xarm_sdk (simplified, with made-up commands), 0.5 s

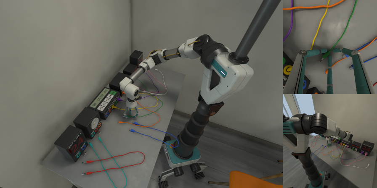R 468 -199 19, 4 -1 -100, 4 100 -1, 24, tips 0 -18 200, 15 9 199, -16 9 199. Base. Camera 576 498 1029, -18 -66 -73, -98 22 4
arm.set_servo_cartesian([467.8, -199.4, 18.6, -179.6, 2.6, 177.6])
arm.set_gripper_position(116)
arm.move_thumb(0.0, -18.3, 199.6)
arm.move_index(15.4, 9.2, 199.1)
arm.move_middle(-16.3, 9.2, 199.5)
base.move(0.0, 0.0, 0.0)

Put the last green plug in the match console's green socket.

arm.set_servo_cartesian([468.5, -199.1, 13.6, -179.6, 2.7, 177.6])
arm.set_gripper_position(80)
arm.move_thumb(0.0, -13.3, 199.6)
arm.move_index(12.4, 7.2, 199.1)
arm.move_middle(-12.3, 7.2, 199.5)
